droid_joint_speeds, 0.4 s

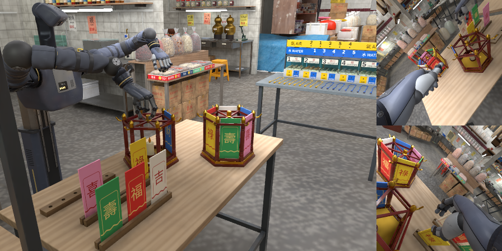R joints 117 35 -117 98 73 -56 67, 626 -139 278, 6 1 -100, 100 6 6, 30, tips 15 24 125, 24 69 125, 7 70 125, -10 40 66, -21 39 60. L joints 140 82 -118 116 103 -70 3, 455 333 351, 0 0 -100, -86 51 0, 0, tips 64 -96 80, 22 -63 93, 5 -64 98, -12 -60 93, -30 -54 80. Torso joints 728. Base. Camera 1205 -1152 652, -34 87 -34, 93 36 -1

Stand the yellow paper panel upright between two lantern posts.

[0.00, 0.18, -0.17, 0.06, -0.23, -0.17, 0.46, 0.69, 0.000, 0.000, 0.000, 0.000, 0.000, 0.000, 0.000, 0.000, 0.000, 0.000, 0.000, 0.000, 0.000, 0.000, 0.000, 0.00, 0.00, 0.00, 0.00, 0.00, 0.01, 0.00, 1.00, 0.000, 0.000, 0.000, 0.000, 0.000, 0.000, 0.000, 0.000, 0.000, 0.000, 0.000, 0.000, 0.000, 0.000, 0.000, 0.001, 0.000, 0.000, 0.000]
